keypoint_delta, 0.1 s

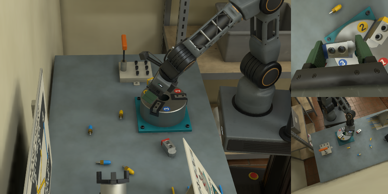R 68 1027 1304, -46 87 15, 32 1 95, 63. Base. Camera 1162, 3 63 78, 100 -5 0

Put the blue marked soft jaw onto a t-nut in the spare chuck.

R524516485491494528496492505 B500500500
